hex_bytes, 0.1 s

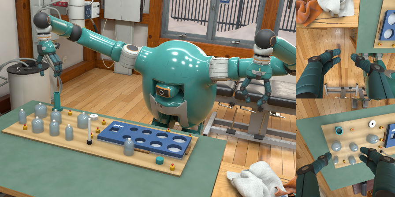R -419 474 1465, 12 99 -11, 89 -16 -44, 70, tips 0 -44 146, 12 43 146, -12 43 146. L 430 447 1192, 0 100 -1, -92 0 39, 24, tips 0 21 146, 12 -20 147, -12 -20 147. Base. Camera 690, 2 36 93, 100 -6 0

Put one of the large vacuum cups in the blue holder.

7B67BB83983D82A7E9711800800800800800800800800800800800800800800800CD5800800800800800800800800800800800800
